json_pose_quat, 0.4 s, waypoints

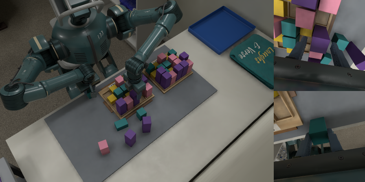R 233 -95 67, -20 -2 -98, 9 -100 1, 37. L 406 78 129, 0 0 -100, 99 12 0, 57. Base. Camera 900 -227 1075, -45 29 -85, 53 85 1
{"right": {"position": [0.233, -0.095, 0.067], "rotation": [0.007, 0.994, 0.044, -0.103], "gripper": 0.037}, "left": {"position": [0.406, 0.078, 0.129], "rotation": [0.002, 0.663, 0.748, 0.000], "gripper": 0.057}, "base": [0.000, 0.000, 0.000]}

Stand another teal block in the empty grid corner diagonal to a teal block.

{"right": {"position": [0.238, -0.089, 0.095], "gripper": 0.027}, "left": {"position": [0.416, 0.077, 0.160], "rotation": [0.003, 0.612, 0.791, 0.000]}}
